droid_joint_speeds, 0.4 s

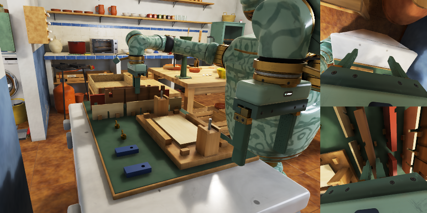R joints 115 50 -97 99 -119 112 5, 529 -270 108, 0 0 -100, 11 -99 0, 13. L joints 114 71 -83 104 149 -135 1, 468 392 166, -1 0 -100, 100 9 -1, 88. Torso joints 233. Base. Camera 740 632 347, -32 -89 -32, -94 33 4

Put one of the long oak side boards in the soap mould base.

[0.33, -0.48, 0.05, -0.13, 0.21, 0.24, -0.74, 1.00, 0.00, 0.00, 0.00, 0.00, 0.00, 0.00, 0.00, 0.20, 0.000, 0.000, 0.000, 0.000]
